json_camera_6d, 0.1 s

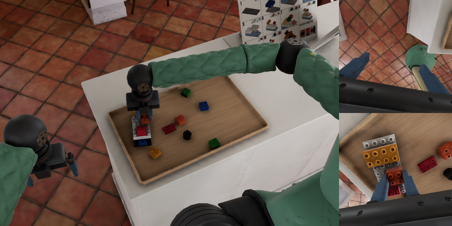R -92 15 1184, -1 60 80, 99 -10 8, 30. L -316 172 872, -1 60 80, 97 -20 16, 110. Base. Camera 1033, 1 -60 -80
{"right": {"position": [-0.092, 0.015, 1.184], "rotation": [-0.131, -0.791, 0.597, 0.991, -0.101, 0.084], "gripper": 0.030}, "left": {"position": [-0.316, 0.172, 0.872], "rotation": [-0.256, -0.772, 0.581, 0.967, -0.200, 0.160], "gripper": 0.110}, "base": [0.000, 0.000, 0.000]}

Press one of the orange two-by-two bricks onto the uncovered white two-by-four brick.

{"right": {"position": [-0.091, 0.019, 1.188], "rotation": [-0.132, -0.791, 0.597, 0.991, -0.101, 0.085], "gripper": 0.020}, "left": {"position": [-0.316, 0.172, 0.872], "rotation": [-0.256, -0.772, 0.582, 0.967, -0.200, 0.160], "gripper": 0.110}, "base": [0.000, 0.000, 0.000]}
